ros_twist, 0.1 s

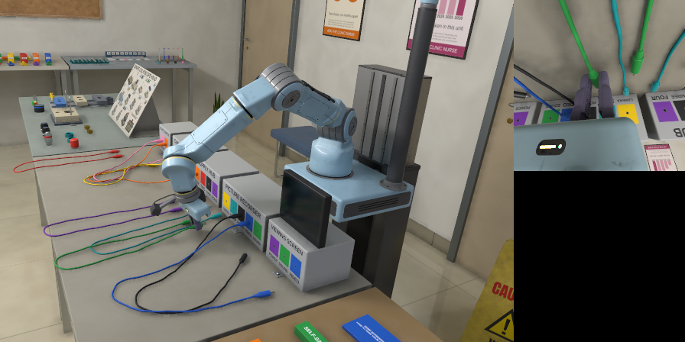R 603 98 29, -25 -3 -97, 12 -99 0, 11. Base. Camera 1020 1116 630, -48 -80 -37, -87 49 7

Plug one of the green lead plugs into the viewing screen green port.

twist: {linear: {x: -0.013, y: 0.046, z: 0.132}, angular: {x: 0.00, y: 0.00, z: 0.00}}
gripper: {position: 0.000}
cmd_vel: {linear: {x: 0.000, y: 0.000}, angular: {z: 0.00}}
